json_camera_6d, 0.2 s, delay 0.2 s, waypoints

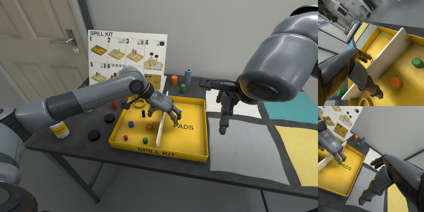R 180 20 426, 0 73 69, 30 -66 69, 96, tips 17 -13 122, 29 106 124, 6 107 125, -18 107 121. L 19 47 636, 8 57 82, -96 -17 22, 96, tips 17 13 122, 29 -106 123, 6 -107 125, -13 -40 67. Base. Head 17 43. Camera 521, 0 -73 -69
{"right": {"position": [0.180, 0.020, 0.426], "rotation": [-0.955, -0.203, 0.216, 0.297, -0.656, 0.694], "gripper": 0.096, "thumb": [0.017, -0.013, 0.122], "index": [0.029, 0.106, 0.124], "middle": [0.006, 0.107, 0.125], "ring": [-0.018, 0.107, 0.121]}, "left": {"position": [0.019, 0.047, 0.636], "rotation": [-0.258, 0.803, -0.537, -0.962, -0.165, 0.216], "gripper": 0.096, "thumb": [0.017, 0.013, 0.122], "index": [0.029, -0.106, 0.123], "middle": [0.006, -0.107, 0.125], "ring": [-0.013, -0.040, 0.067]}, "base": [0.000, 0.000, 0.000], "head": [0.301, 0.757]}

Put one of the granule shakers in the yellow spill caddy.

{"right": {"position": [0.179, 0.020, 0.425], "rotation": [-0.955, -0.202, 0.216, 0.296, -0.656, 0.694], "gripper": 0.096, "thumb": [0.017, -0.013, 0.122], "index": [0.029, 0.106, 0.124], "middle": [0.006, 0.107, 0.125], "ring": [-0.018, 0.107, 0.121]}, "left": {"position": [0.015, 0.010, 0.602], "rotation": [-0.258, 0.804, -0.536, -0.962, -0.164, 0.216], "gripper": 0.078, "thumb": [0.017, -0.007, 0.125], "index": [0.028, -0.095, 0.126], "middle": [0.006, -0.099, 0.125], "ring": [-0.013, -0.041, 0.067]}, "base": [0.000, 0.000, 0.000], "head": [0.301, 0.757]}
